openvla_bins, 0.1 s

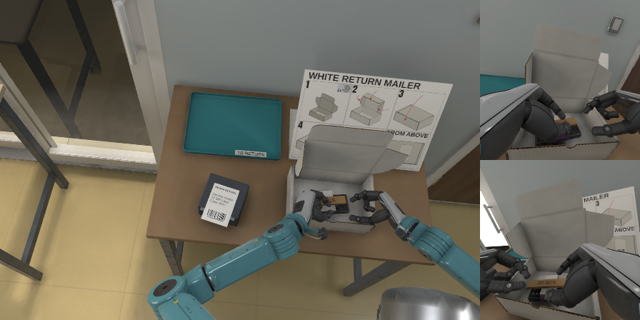R 314 132 1157, -81 14 56, 16 -88 45, 22, tips 15 20 125, 15 71 126, 6 43 72. L 240 131 1145, 74 21 64, 11 90 -43, 0, tips 15 -35 123, 16 -58 124, 6 -43 74. Base. Camera 1997, 6 -45 -89

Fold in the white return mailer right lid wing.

146 122 128 128 127 134 57 128 129 128 128 128 128 128 128 128 137 135 133 127 130 138 0 129 119 126 129 136 125 128 128 126 128 128 128
